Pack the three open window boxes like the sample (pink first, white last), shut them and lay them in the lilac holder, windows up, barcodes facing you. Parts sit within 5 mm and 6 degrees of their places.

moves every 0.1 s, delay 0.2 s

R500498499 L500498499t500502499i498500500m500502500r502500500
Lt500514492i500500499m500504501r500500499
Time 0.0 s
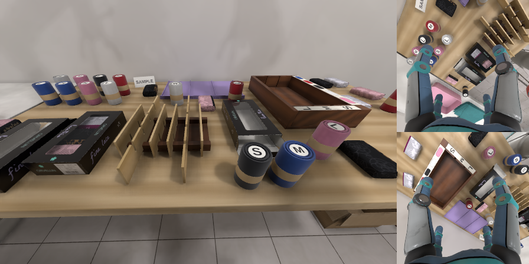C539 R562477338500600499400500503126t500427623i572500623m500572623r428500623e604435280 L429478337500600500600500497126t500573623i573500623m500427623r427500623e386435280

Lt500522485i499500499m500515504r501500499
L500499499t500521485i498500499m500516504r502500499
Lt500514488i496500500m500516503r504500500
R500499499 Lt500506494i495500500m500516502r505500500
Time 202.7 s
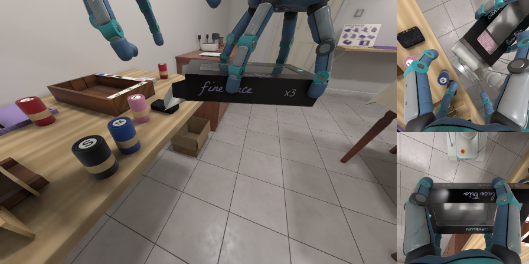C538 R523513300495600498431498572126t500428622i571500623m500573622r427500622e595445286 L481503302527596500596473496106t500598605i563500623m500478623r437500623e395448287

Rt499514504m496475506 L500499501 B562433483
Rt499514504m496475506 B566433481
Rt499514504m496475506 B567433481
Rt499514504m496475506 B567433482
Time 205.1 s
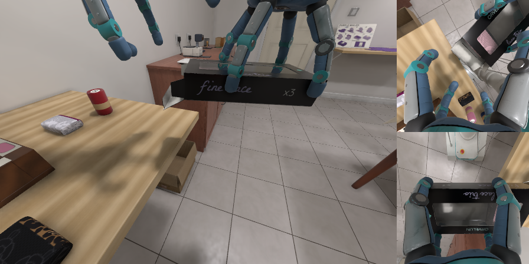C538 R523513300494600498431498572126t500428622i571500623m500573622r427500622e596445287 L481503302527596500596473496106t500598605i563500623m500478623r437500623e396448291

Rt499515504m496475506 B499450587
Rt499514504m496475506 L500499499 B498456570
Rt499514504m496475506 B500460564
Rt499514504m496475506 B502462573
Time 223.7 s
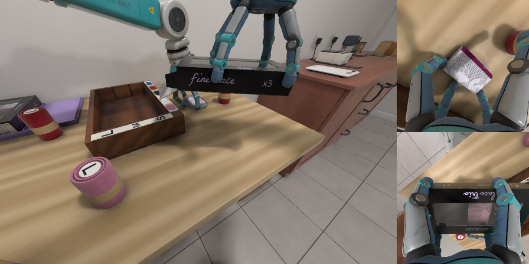C539 R519514309494600498431498573126t500428622i572500623m500573622r427500622e590447289 L493549353519598510585479548106t500598605i545500625m500478623r454500625e432477299

Rt498515504i481501505m494474506r518501505 L500497499
Rt498515504i481501505m494474506r518501505 L500486499
Rt498515504i481501505m494474506r518501505 L499473499
Rt498515504i481501505m494474506r518501505 L498459498
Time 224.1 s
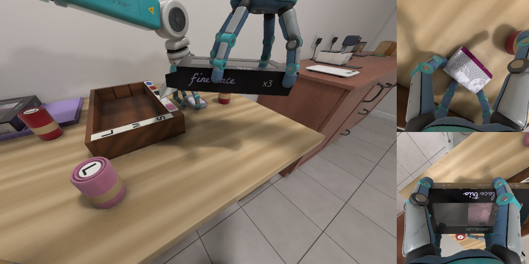C539 R519514309494600498431498573126t500428622i572500623m500573622r427500622e590447289 L493549353519598510585479548106t500598605i545500625m500478623r455500625e432477299

Rt498515504i481501505m494474506r518501505 L493452496500501500500
Rt498515504i481501505m494474506r518501505 L482452492500504500500e475469500
Rt498515504i481501505m494474506r518501505 L469459487500507500500
Rt498515504i481501505m494474506r518501505 L459469483500508501500
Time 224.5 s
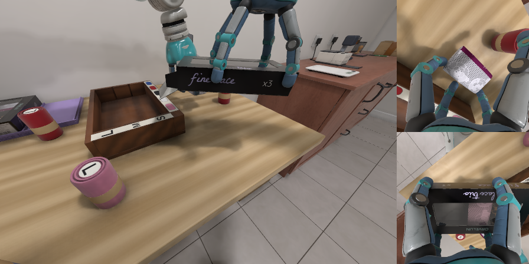C539 R519514309494600498431498573126t500428622i572500623m500573622r427500622e590447289 L492536353519598511585479548106t500598605i545500625m500478623r455500625e427468300

Rt498515504i481501505m494474506r518501505 L454477481500509501500
Rt498515504i481501505m494474506r518501505 L452479480499510500500
Rt498515504i481501505m494474506r518501505 L454480478499510500500
Rt498515504i481501505m494474506r518501505 L460479472500512501500
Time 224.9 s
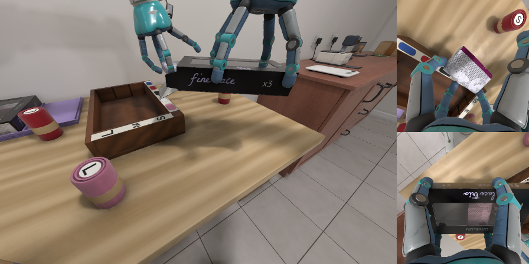C539 R519514309494600498431498573126t500428622i572500623m500573622r427500622e590447289 L475519346519598509590479537106t500598605i545500625m500478623r455500625e408458297

Rt498515504i481501505m494474506r518501505 L470478465500515501500
Rt498515504i481501505m494474506r518501505 L494481461500516501500
Rt498515504i481501505m494474506r518501505 L518486459499515501500
Rt498515504i481501505m494474506r518501505 L534490462499512501500
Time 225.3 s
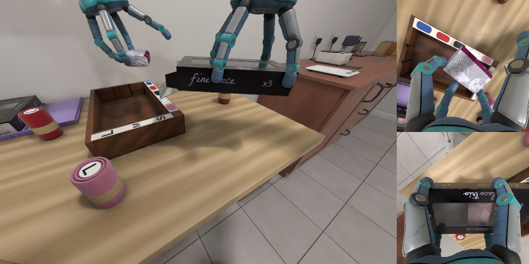C539 R519514309494600498431498573126t500428622i572500623m500573622r427500622e590447289 L458511334520598505596480520106t500598605i545500625m500478623r455500625e390453288

R500499500t498515504i481501505m494474506r518501505 L538493468500510501500e521491510
R497499503500500498500t498515504i481501505m494474506r518501505 L532496475500508501500
R495498506t498515504i481501505m494474506r518501505 L523497482500505500500
R496498505500500499500t498515504i481501505m494474506r518501505 L511497491
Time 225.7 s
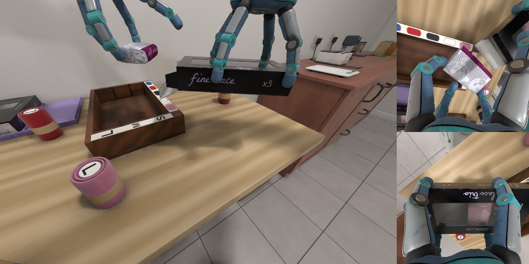C539 R519514309495600498432498573126t500428622i572500623m500573622r427500622e590447289 L469506318519598501598481501106t500598605i545500625m500478623r455500625e393449289

Rt498515504i481501505m494474506r518501505 L504498497
Rt498515504i481501505m494474506r518501505
Rt498515504i481501505m494474506r518501505
Rt498515504i481501505m494474506r518501505
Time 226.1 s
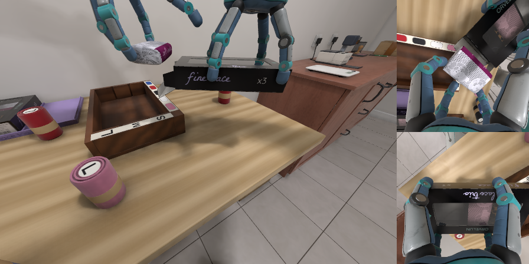C539 R518513311497600497431500573126t500428622i572500623m500573622r427500622e587447290 L475506314519598500598481496106t500598605i545500625m500478623r455500625e397448291

Rt498515504i481501505m494474506r518501505 L502502500500501500500
Rt498515504i481501505m494474506r518501505 L505506501
Rt498515504i481501505m494474506r517501505 L505511501
Rt498515504i481501505m494474506r517501505 L504514500
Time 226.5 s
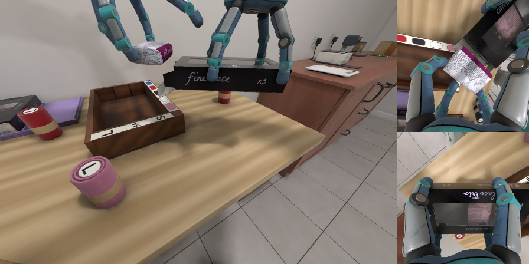C539 R518513311497600497431500573126t500428622i572500623m500573622r427500622e588447290 L476506314519598500598481496106t500598605i545500625m500478623r455500625e397448291

Rt498515504i481501505m494474506r517501505 L504513499
Rt498515504i481501505m494474506r518501505 L505511498
Rt498515504i481501505m494474506r518501505 L506506498
Rt498515504i481501505m494474506r518501505 L507502499
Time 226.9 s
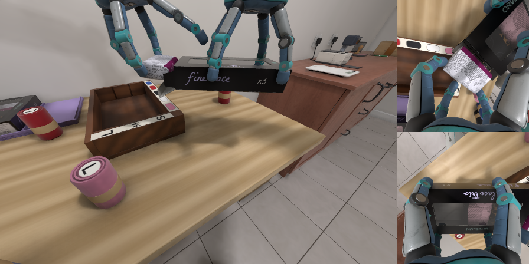C539 R518513311497600497431500573126t500428622i572500623m500573622r427500622e588447290 L478512314519598500598481496106t500598605i545500625m500478623r455500625e399452293

Rt498515504i481501505m494474506r517501505 L508499500
Rt498515504i481501505m494474506r517501505 L507499499
Rt498515504i481501505m494474506r517501505 L504499499
Rt498515504i481501505m494474506r518501505
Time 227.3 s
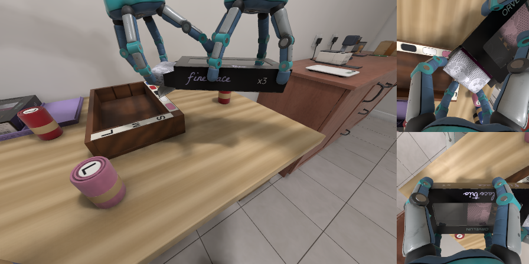C539 R518513311497600497431500573126t500428622i572500623m500573622r427500622e588447290 L481514314519598500598481496106t500598605i545500625m500478623r455500625e402453294

Rt498515504i481501505m494474506r518501505
Rt498515504i481501505m494474506r517501505
Rt498515504i481501505m494474506r517501505 Li510500500r490500500
Rt498515504i481501505m494475506r517501505 Li513500499r487500499
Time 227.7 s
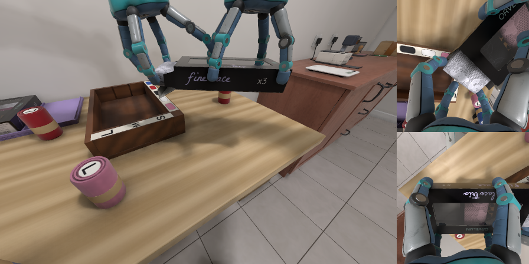C539 R518513311497600497431500573126t500428622i572500623m500573622r427500622e588447290 L482514314519598500598481496106t500598605i545500625m500478623r455500625e403453294

Rt498515504i481501505m494475506r517501505 Li513500499r487500499
Rt498515504i481501505m494474506r517501505 Li513500498r487500498
Rt498515504i481502505m494474506r517501505 Lr491500499
Rt498515504i481502505m494474506r517501505 Li505500499r495500499
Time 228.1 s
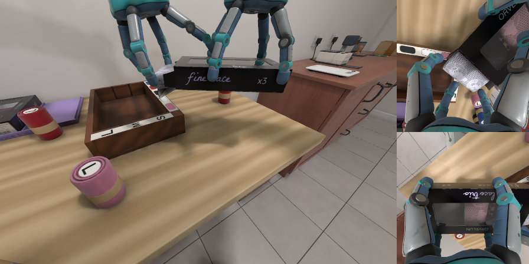C539 R518513311497600497431500573126t500428622i572500623m500573622r427500622e588447290 L482514314519598500598481496106t500598605i555500624m500478623r445500624e403453294

Rt498515504i481502505m494475506r517501505 Li501500500
Rt498515504i481502505m494475506r517501505
Rt498515504i481502505m494475506r517501505
Rt498515504i481502505m494474506r517501505
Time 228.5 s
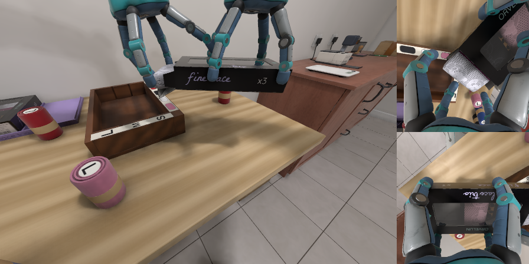C539 R518513311497600497431500573126t500428622i572500623m500573622r427500622e587447290 L482514314519598500598481496106t500598605i563500623m500478623r437500623e403453294

Rt498515504i481502505m494474506r517501505
Rt498515504i481502505m494475506r517501505
Rt498515504i481502505m494475506r517501505
Rt498515504i481502505m494475506r517501505
Rt498515504i481502505m494474506r517501505 L500501498
Rt498515504i481502505m494474506r517501505 L500504498499500499500
Rt498515504i481502505m494475506r517501505 L502503498499500497500
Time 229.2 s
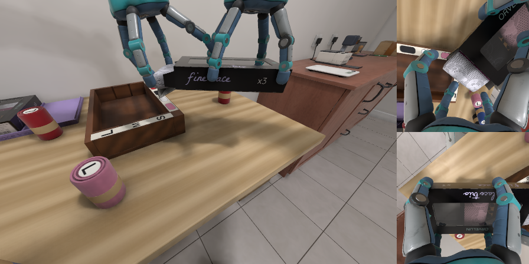C539 R518513311497600497431500573126t500428622i572500623m500573622r427500622e587447290 L482514314519598500598481496106t500598605i563500623m500478623r437500623e403453294

Rt498515504i481502505m494475506r517501505 L505500499500500495500
Rt498515504i481502505m494475506r517501505 L507497499500500495500
Rt498515504i481502505m494475506r517502505 L508495498500500496500
Rt498515504i481502505m494475506r517502505 L509493498500500495500
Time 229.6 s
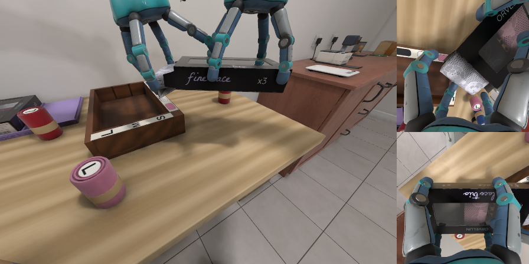C539 R518513311497600497431500573126t500428622i572500623m500573622r427500622e588447290 L483516314524597499597476496106t500598605i563500623m500478623r437500623e402455294

Rt498515504i481502505m494475506r517502505 L510493498500500495500
Rt498515504i481502505m494475506r517502505 L511495499500500496500
Rt498515504i481502505m494475506r517502505 L513497499
Rt498515504i481502505m494475506r517502505 L513498498500500498500
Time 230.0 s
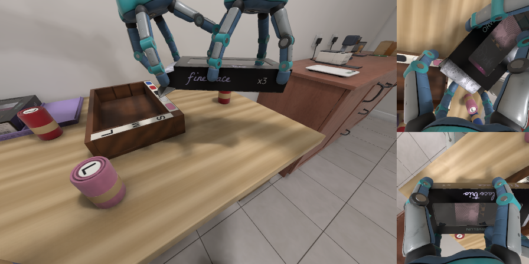C539 R518513311497600497431500573126t500428622i572500623m500573622r427500622e588447290 L488514313530595499595470496106t500598605i563500623m500478623r437500623e402456294

Rt498515504i481502505m494475506r517502505 L512498498500500498500
Rt498515504i481502505m494475506r517502505 L510499499
Rt498515504i481502505m494475506r517502505 L509499499500500499500
Rt498515504i481502505m494475506r517502505 L507499499
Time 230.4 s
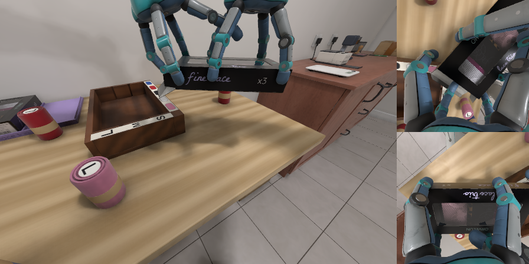C539 R518513311497600497431500573126t500428622i572500623m500573622r427500622e588447290 L493513313533594498594467496106t500598605i563500623m500478623r437500623e405457296

Rt498515504i481502505m494475506r517502505 L506499499
Rt498515504i481502505m494475506r517502505
Rt498515504i481502505m494475506r517502505
Rt498515504i481502505m494475506r517502505
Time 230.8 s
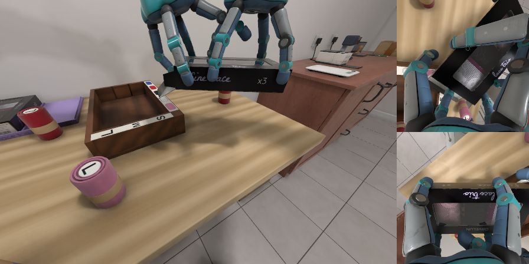C539 R518513311497600497431499573126t500428622i572500623m500573622r427500622e588447290 L496514313534594498594466496106t500598605i563500623m500478623r437500623e408457297

Rt498515504i481502505m494475506r517502505
Rt498515504i481502505m494475506r517502505 L498498499
Rt498515504i481502505m494475506r517502505 L490496499500500497500
Rt498515504i481502505m494475506r517502505 L480494499500500494500
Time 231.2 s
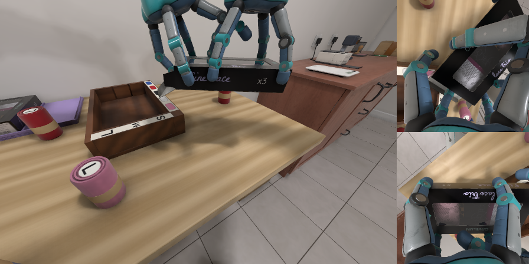C539 R518513311496600497431499573126t500428622i572500623m500573622r427500622e588447290 L496514313534594498594466496106t500598605i563500623m500478623r437500623e408457297

Rt498515504i481502505m494475506r517502505 L474494499500500492500
Rt498515504i481502505m494475506r517502505 L472496499500500490500
Rt498515504i481502505m494475506r517502505 L474504499500500488500
Rt498515504i481502505m494475506r517502505 L477512500500500486500e463519479
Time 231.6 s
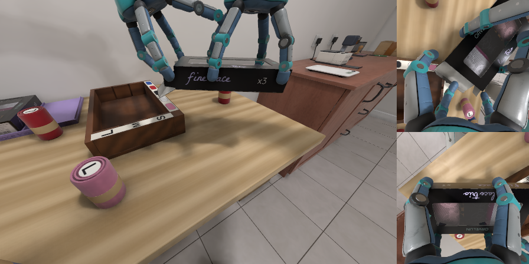C539 R518513311496600497431499573126t500428622i572500623m500573622r427500622e588447290 L488512313542591498590458496106t500598605i563500623m500478623r437500623e398458293

Rt498515504i481502505m494475506r518502505 L485518500499500484500e471524481
Rt498515504i481502505m494475506r518502505 L494522500499500483500e479529484
Rt498515504i481502505m494475506r517502505 L503519500500500484500
Rt498515504i481502505m494475506r517502505 L509514499500500486500
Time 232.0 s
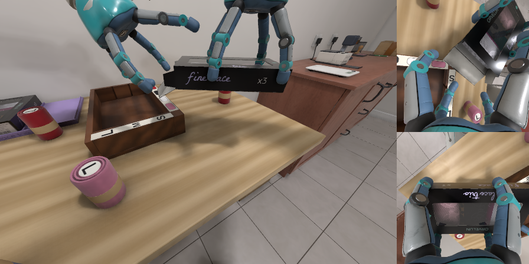C539 R518513311496600497431499573126t500428622i572500623m500573622r427500622e588447290 L480518313561579498579439497106t500598605i563500623m500478623r437500623e383467285

Rt498515504i481502505m494475506r517502505 L513504499500500488500
Rt498515504i481502505m494475506r518502505 L513495498499500491500
Rt498515504i481502505m494475506r518502505 L508489498499500494500
Rt498515504i481502505m494475506r517502505 L503485499500500496500
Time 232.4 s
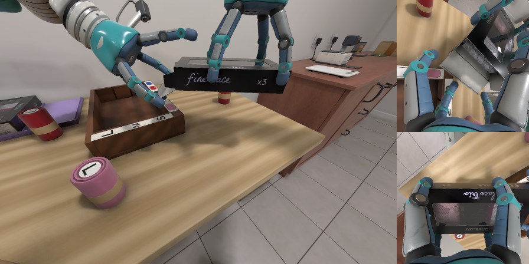C539 R518514311496600497431500573126t500428622i572500623m500573622r427500622e588447290 L484522313576565497565424497106t500598605i563500623m500478623r437500623e380478281

Rt498515504i481502505m494475506r517502505 L500483499500500497500
Rt498515504i481502505m494475506r517502505 L500484499500500498500
Rt498515504i481502505m494475506r518502505 L500490499
Rt498515504i481502505m494475506r518502505 L500496499500500499500
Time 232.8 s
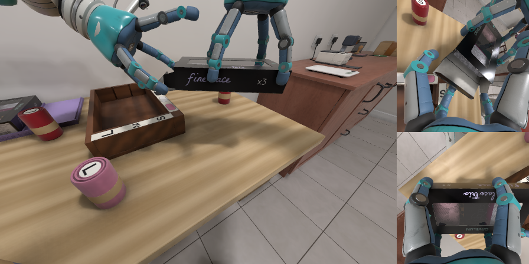C539 R518514311496600497431499573126t500428622i572500623m500573622r427500622e588447290 L486517313580560497560420497106t500598605i563500623m500478623r437500623e380479281

Rt498515504i481502505m494475506r517502505
Rt498515504i481502505m494475506r517502505 L500499499
Rt498515504i481502505m494475506r517502505 Lt500498502i493500500r506500500
Rt498515504i481502505m494475506r518502505 Lt500487511i487500502r513500502
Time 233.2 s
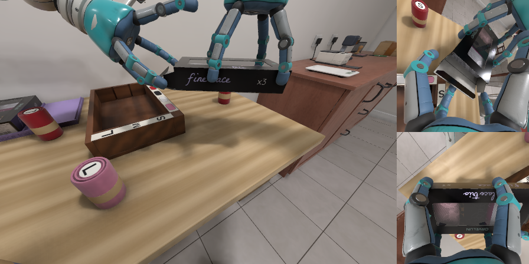C539 R518514311497600497431500573126t500428622i572500623m500573622r427500622e588447290 L486515313580559497559420497106t500598605i563500623m500478623r437500623e379478281

Rt498515504i481502505m494475506r518502505 Lt500482514i487500502r513500502
Rt498515504i481502505m494475506r518502505 Lt500483512i487500501r513500501
Rt498515504i481502505m494475506r517502505 Lt500487507i488500500r513500500
Rt498515504i481502505m494475506r517502505 Lt500489504
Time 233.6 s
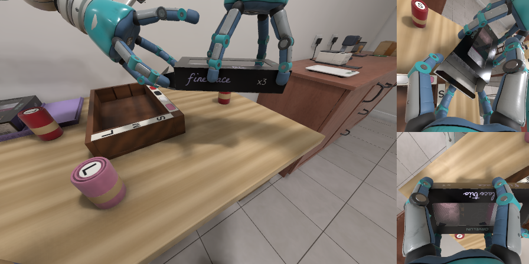C539 R518514311497600497431500573126t500428622i572500623m500573622r427500622e588447290 L486515313580559497559420497093t500585617i552500625m500478623r448500625e379478281

Rt498515504i481502505m494475506r517502505 Lt500490503i493500499r508500499
Rt498515504i481502505m494475506r518502505 Lt500489502i495500499r506500499
Rt498515504i481502505m494475506r518502505 Lt500488501i496500499r504500499
Rt498515504i481502505m494475506r518502505
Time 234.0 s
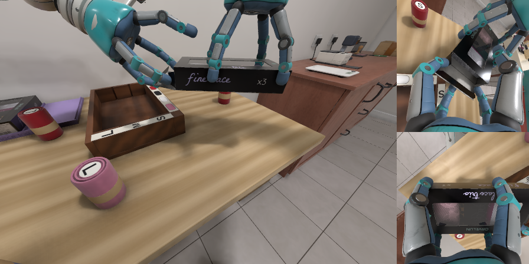C539 R518514311497600497431499573126t500428622i572500623m500573622r427500622e588447290 L486515313580559497559420497079t500571622i541500624m500478623r459500624e379478281

Rt499515504i481502505m494475506r517502505
Rt499515504i481502505m494475506r517502505
Rt499515504i481502505m494475506r518502505
Rt499515504i481502505m494475506r518502505
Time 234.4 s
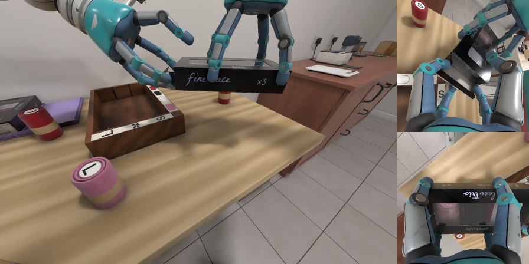C539 R518514311496600497431499573126t500428622i572500623m500573622r427500622e588447290 L486515313580559497559420497068t500560623i539500624m500478623r461500623e379478281

Rt499515504i481502505m494475506r518502505 L502498499500500502500
Rt499515504i481502505m494475506r517502505 L503497499501500503500
Rt499515504i481502505m494475506r517502505 L504497499501500504500
Rt499515504i481502505m494475506r518502505 L504498499500500504500
Rt499515504i481502505m494475506r518502505 L504498499500501503500
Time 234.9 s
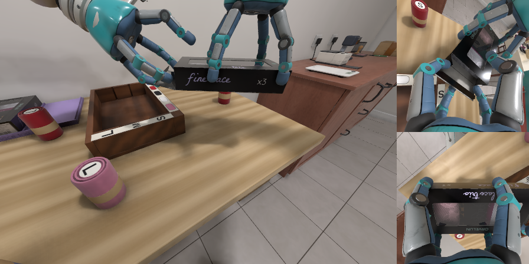C539 R518514311496600497431499573126t500428622i572500623m500573622r427500622e588447290 L486515313579561497561421497068t500560623i538500624m500478623r462500623e380477282

Rt499515504i481502505m494475506r518502505 L503497500501501503500
Rt499515504i481502505m494475506r518502505 L502497499501500505500
Rt499515504i481502505m494475506r518502505 L502497498500500507500
Rt499515504i481502505m494475506r518502505 L503496498500500509500i500500499
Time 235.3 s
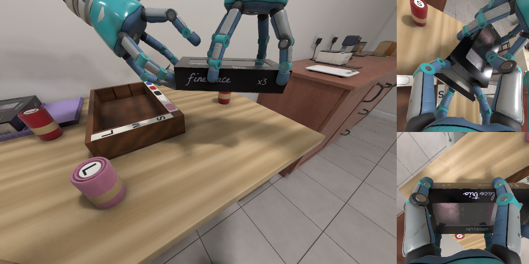C539 R518514311497600497432500573126t500428622i572500623m500573622r427500622e588447290 L488515313576565497565424496068t500560623i538500623m500478623r462500623e382475284

Rt499515504i481502505m494475506r518502505 L502495499501500512500
Rt499515504i481502505m494475506r518502505 L502494499501500514500
Rt499515504i481502505m494475506r518502505 L502495499501500514500
Rt499515504i481502505m494475506r518502505 L502495499501500514500
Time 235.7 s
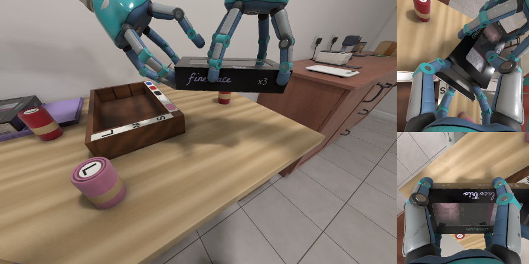C539 R518514311496600497432499573126t500428622i572500623m500573622r427500622e588447290 L488514313566575498575434496068t500560623i538500623m500478623r462500623e386468287

R500499499500500499500t499515504i481502505m494475506r518502505 L502495499501500514500i500500501r500500499
Rt499515504i481502505m494475506r518502505 L502495499500500514500i500500502m500501500
Rt499515504i481502505m494475506r518502505 L502495498500500513500i499500502m500502500
Rt499515504i481502505m494475506r518502505 L501495499501500511500m500503500
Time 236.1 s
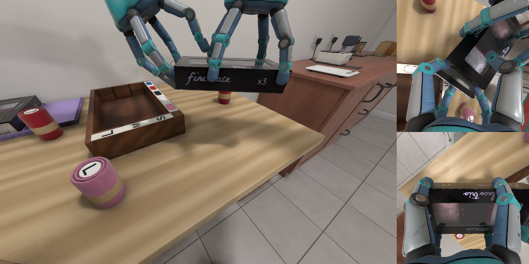C539 R518514311496600497432499573126t500428622i572500623m500573622r427500622e588447290 L488513313550586499586450495069t500560623i538500622m500478623r462500623e394460291

Rt499515504i481502505m494475506r518502505 L501496499501500508500m500505499r501500501
Rt499515504i481502505m494475506r518502505 L501497499500500504500i499500499m500506498
Rt499515504i481502505m494475506r518502505 L500498499
Rt499515504i481502505m494475506r518502505 Li501500498m500502498
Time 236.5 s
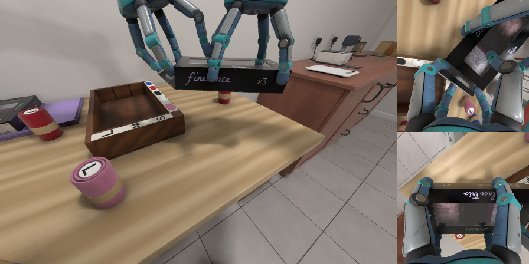C539 R518514311497600497432500573126t500428622i572500623m500573622r427500622e587447290 L488512313533594499594467496069t500560623i538500624m500477624r461500623e402455294

Rt499515504i481502505m494475506r518502505 Li502500498
Rt499515504i481502505m494475506r518502505 Li508500499r496500500
Rt499515504i481502505m494475506r518502505 Li513500500m500503497r487500500
Rt499515504i481502505m494475506r518502505 Li513500500m500505497r487500500
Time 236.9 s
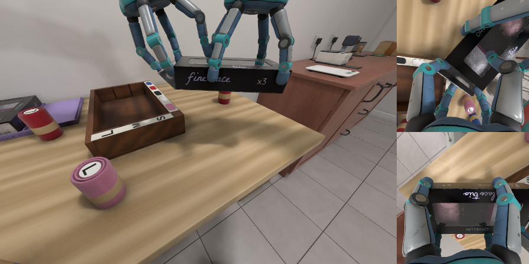C539 R518514311497600497432500573126t500428622i572500623m500573622r427500622e588447290 L489512313532595499595468496070t500560623i538500623m500477624r462500624e402455294

Rt499515504i481502505m494475506r518502505 Li513500500m500506498r487500500
Rt499515504i481502505m494475506r518502505 Li513500499m500506499r487500499
Rt499515504i481502505m494475506r518502505 Lm500501501r489500499
Rt499515504i481502505m494475506r518502505 Li505500500m500498501
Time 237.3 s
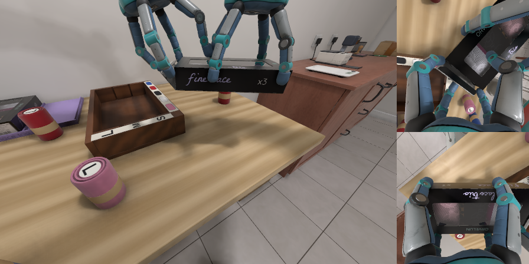C539 R518514311497600497432500573126t500428622i572500623m500573622r427500622e587447290 L489512313532595499595468496067t500560623i551500623m500480621r450500624e402455294

Rt499515504i481502505m494475506r518502505 Li502500501m500497501r496500500
Rt499515504i481502505m494475506r518502505 Li502500501m500497501r497500500
Rt499515504i481502505m494475506r518502505 Li502500501
Rt499515504i481502505m494475506r518502505 Li503500500
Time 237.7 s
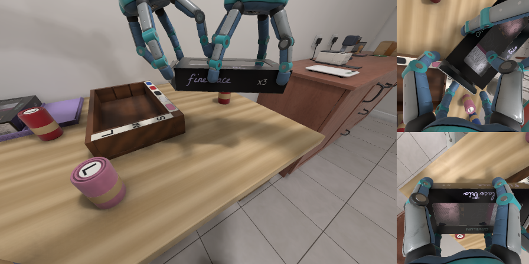C539 R518514311497600497431500573126t500428622i572500623m500573622r427500622e587447290 L489512313532595499595468496066t500560623i559500622m500481622r440500623e402455294

Rt499515504i481502505m494475506r518502505 Li502500500r499500500
Rt499515504i481502505m494475506r518502505
Rt499515504i481502505m494475506r518502505
Rt499515504i481502505m494475506r518502505 L502498499
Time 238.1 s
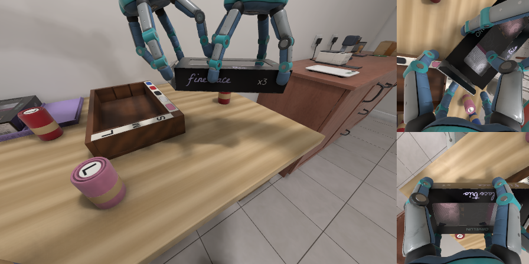C539 R518514311497600497431500573126t500428622i572500623m500573622r427500622e587447290 L489512313532595499595468496068t500560623i562500623m500479623r438500623e402455294

Rt499515504i481502505m494475506r518502505 L504498498500500498500
R500498499t499515504i481502505m494475506r518502505 L505497498500500496500
Rt499515504i481502505m494475506r518502505 L504497499500500496500
Rt499515504i481502505m494475506r518502505 L504496499500500496500
Rt499515504i481502505m494475506r518502505 L505496499500500497500
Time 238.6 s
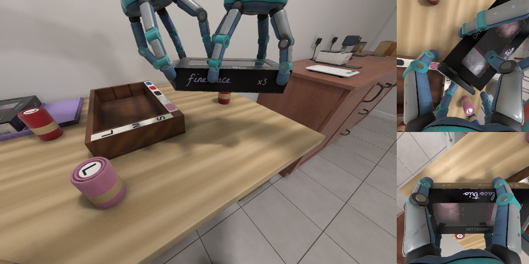C539 R518514311497600497431500573126t500428622i572500623m500573622r427500622e587447290 L490511313535594499594465496068t500560623i563500623m500479623r438500623e402456294

Rt499515504i481502505m494475506r518502505 L504497499500500497500
Rt499515504i481502505m494475506r518502505 L503498499
Rt499515504i481502505m494475506r518502505 L502498499500500498500
Rt499515504i481502505m494475506r518502505 L503498499500500498500e498498499
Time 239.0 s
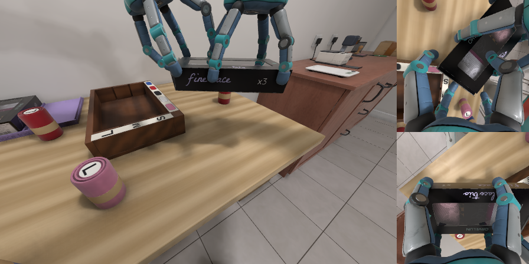C539 R518514311497600497431500573126t500428622i572500623m500573622r427500622e587447290 L492510313539592499592461496068t500560623i563500623m500479623r438500623e401457294

Rt499515504i481502505m494475506r518502505 L503498499500500498500
Rt499515504i481502505m494475506r518502505 L503497499500500498500
Rt499515504i481502505m494475506r518502505 L502497499500500498500
Rt499515504i481502505m494475506r518502505
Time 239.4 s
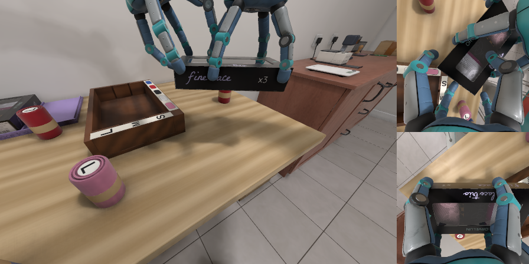C539 R518513311497600497431500573126t500428622i572500623m500573622r427500622e587446290 L493509313542591499591458496068t500560623i563500623m500478623r438500623e401456294

Rt499515504i481502505m494475506r518502505 Lm500503500
Rt499515504i481502505m494475506r518502505 Lm500504500
Rt499515504i481502505m494475506r518502505 Lm500506499
Rt499515504i481502505m494475506r518502505 L492497499500500501500m500507499
Rt499515504i481502505m494475506r518502505 L481495499500500502500m500507498
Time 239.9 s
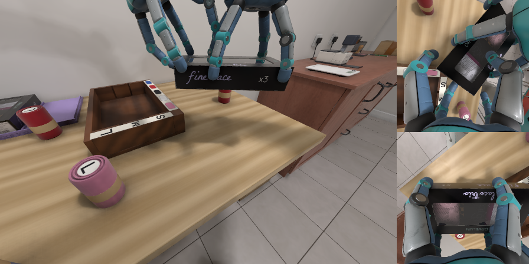C539 R518513311497600497431500573126t500428622i572500623m500573622r427500622e587446290 L494509313544590498590456496069t500560623i563500623m500477624r438500623e401456294

Rt499515504i481502505m494475506r518502505 L472494500500500504500m500503499
Rt499515504i481502505m494475506r518502505 L466492500501500506500m500498500
Rt499515504i481502505m494475506r518502505 L461490501501500508500m500496501
Rt499515504i481502505m494475506r518502505 L457490501500500510500m500496501
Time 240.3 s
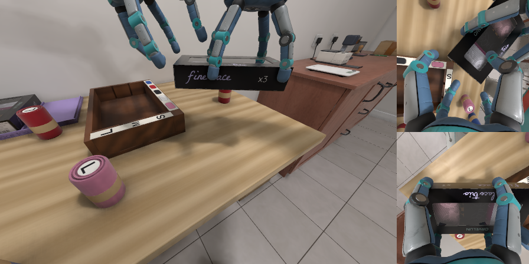C539 R518513311497600497431500573126t500428622i572500623m500573622r427500622e587446290 L484507313539592499592461496063t500560623i563500623m500483622r438500623e396454292

Rt499515504i481502505m494475506r518502505 L463491501500500509500
Rt499515504i481502505m494475506r518502505 L473493500500500506500m500498500
Rt499515504i481502505m494475506r518502505 L486495499500500503500
Rt499515504i481502505m494475506r518502505 L495497499
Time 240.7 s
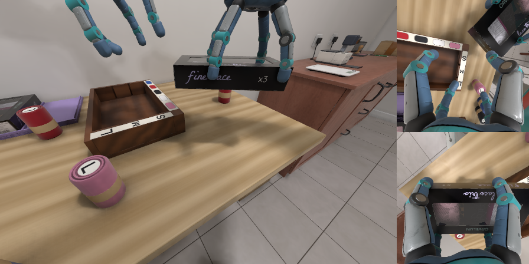C539 R518513311497600497431500573126t500428622i572500623m500573622r427500622e587446290 L468504314528596499596472496067t500560623i563500623m500480623r438500623e388450286

Rt499515504i481502505m494475506r518502505
Rt499515504i481502505m494475506r518502505
Rt499515504i481502505m494475506r518502505
Rt499515504i481502505m494475506r518502505 B500500503
Rt499515504i481502505m494475506r518502505 B499500509
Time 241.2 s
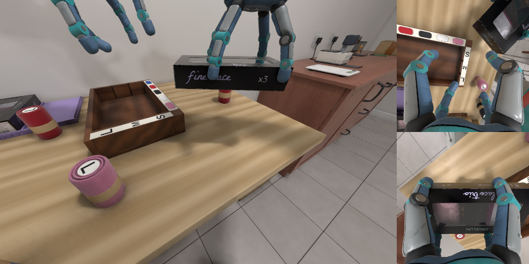C539 R518513311497600497431500573126t500428622i572500623m500573622r427500622e587446290 L465503314526596499596474496068t500560623i563500623m500479623r438500623e385449284

Rt499515504i481502505m494475506r518502505 B499500517
Rt499515504i481502505m494475506r518502505 B499500525
Rt499515504i481502505m494475506r518502505 B498501532
R499499499t499515504i481502505m494475506r518502505 B497502539
